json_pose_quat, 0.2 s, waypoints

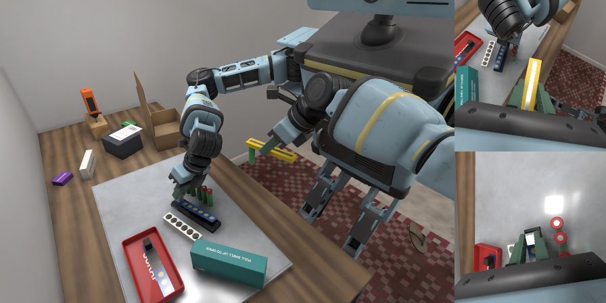R 553 -238 61, 35 -30 -89, -92 -26 -28, 16. L 359 -68 241, 17 -55 -82, -96 -28 -1, 24. Base. Camera 736 298 591, -46 -68 -57, -81 58 -3
{"right": {"position": [0.553, -0.238, 0.061], "rotation": [0.006, 0.758, -0.609, 0.236], "gripper": 0.016}, "left": {"position": [0.359, -0.068, 0.241], "rotation": [0.179, 0.763, -0.571, 0.244], "gripper": 0.024}, "base": [0.000, 0.000, 0.000]}

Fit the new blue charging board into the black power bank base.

{"right": {"position": [0.553, -0.241, 0.057], "rotation": [0.020, 0.755, -0.602, 0.258], "gripper": 0.007}, "left": {"position": [0.360, -0.068, 0.242], "rotation": [0.180, 0.763, -0.571, 0.244], "gripper": 0.015}}
